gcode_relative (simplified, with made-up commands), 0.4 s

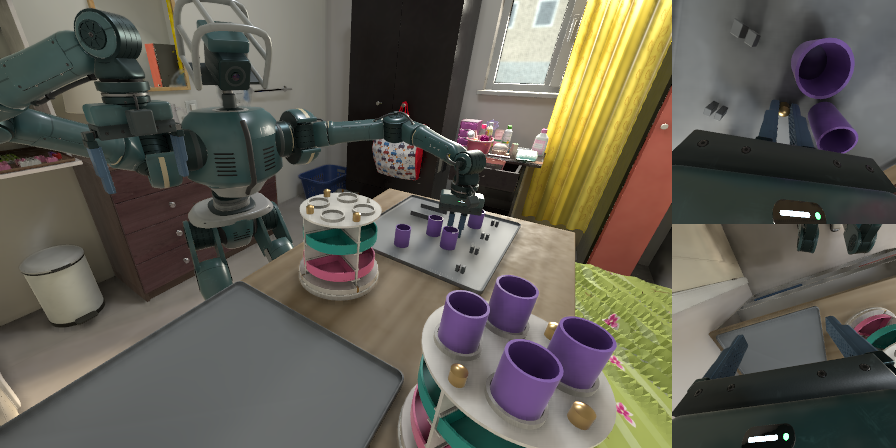R 369 -261 1068, 0 0 -100, -26 96 0, 110. L 540 446 820, 0 -1 -100, -81 -58 0, 15. Base. Camera 970 -287 1240, -72 52 -46, 57 82 2

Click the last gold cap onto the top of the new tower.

T2 G91 G1 X-0.2 Y-0.5 Z24.8 A0.0 B0.0 C0.0 S0.0
